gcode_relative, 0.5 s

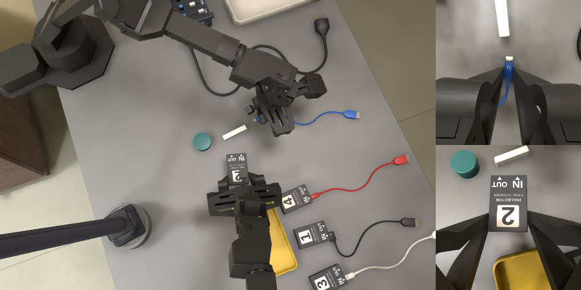R 265 -27 34, 21 54 -82, 94 -35 1, 45. L 389 76 25, -10 2 -99, 19 98 0, 10. Camera 153 -141 920, 12 22 -97, 88 -48 0

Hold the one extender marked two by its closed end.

T1 G91 G1 X20.8 Y-0.9 Z14.1 A-0.6 B-0.1 C6.1 S34.7
T2 G91 G1 X-2.4 Y4.3 Z9.6 A-0.2 B0.1 C20.3 S4.7
